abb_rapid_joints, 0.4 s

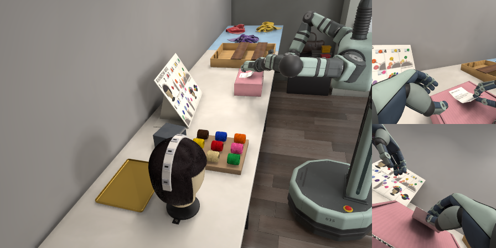R joints 115 34 19 118 -52 44 -68, 563 -101 123, 57 48 -67, 74 5 67, 0, tips 13 37 103, 17 45 105, 4 46 105, -10 47 101. L joints 110 47 66 117 15 25 -11, 554 38 182, 18 -77 -61, -98 -12 -14, 37, tips 12 -15 104, 17 -64 105, 3 -64 105, -11 -65 102. Torso joints 639. Base. Camera 120 1556 769, 43 -74 -51, -88 -46 -8
T_ROB_R: MoveAbsJ [115.3,33.5,18.6,118.3,-52.1,44.1,-68.3], vmax, fine, tool0;
T_ROB_R: g_MoveTo 0.0;
T_ROB_R: Set_thumb [12.9,36.6,103.2];
T_ROB_R: Set_index [17.3,45.0,104.6];
T_ROB_R: Set_middle [3.8,46.1,104.7];
T_ROB_R: Set_ring [-10.3,46.7,101.2];
T_ROB_L: MoveAbsJ [109.5,47.4,65.8,116.8,15.5,24.7,-11.0], vmax, fine, tool0;
T_ROB_L: g_MoveTo 37.2;
T_ROB_L: Set_thumb [12.2,-14.7,104.2];
T_ROB_L: Set_index [17.5,-64.5,105.5];
T_ROB_L: Set_middle [3.4,-64.5,105.2];
T_ROB_L: Set_ring [-10.6,-65.1,102.4];
Set_torso [638.7];
Set_base [0.0,0.0,0.0];

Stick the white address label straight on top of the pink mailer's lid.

T_ROB_R: MoveAbsJ [114.9,33.6,18.6,118.2,-52.7,43.9,-68.9], vmax, fine, tool0;
T_ROB_R: Set_thumb [14.1,46.1,99.3];
T_ROB_R: Set_index [16.8,38.9,102.1];
T_ROB_R: Set_middle [3.8,43.0,103.3];
T_ROB_R: Set_ring [-10.2,47.1,101.5];
T_ROB_L: MoveAbsJ [109.4,47.1,65.8,116.6,15.4,24.9,-10.9], vmax, fine, tool0;
T_ROB_L: g_MoveTo 37.3;
T_ROB_L: Set_thumb [12.4,-14.9,104.2];
T_ROB_L: Set_index [17.4,-64.0,105.5];
T_ROB_L: Set_middle [3.5,-64.0,105.1];
T_ROB_L: Set_ring [-10.5,-64.8,102.4];
Set_base [-0.1,0.0,0.0];
